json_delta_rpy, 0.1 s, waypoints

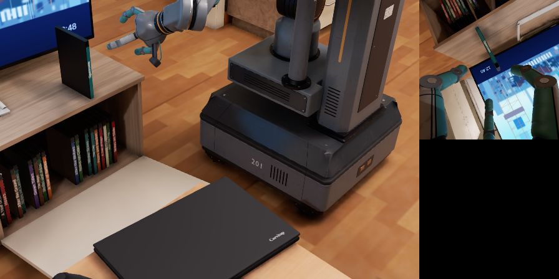R 232 567 589, 84 12 -53, 40 54 74, 88, tips 0 -52 147, 45 26 147, -45 26 147. Camera -888 1516 1327, 53 -61 -59, -74 -67 3

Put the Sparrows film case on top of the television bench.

{"arm": {"position": {"x": -10.1, "y": -1.6, "z": 3.9}, "rotation": {"roll": -0.1, "pitch": 0.2, "yaw": 0.1}, "thumb": {"thumb_x": 0.0, "thumb_y": -0.2, "thumb_z": 0.0}, "index": {"index_x": -0.1, "index_y": 0.1, "index_z": 0.1}, "middle": {"middle_x": -0.3, "middle_y": 0.2, "middle_z": 0.0}}}
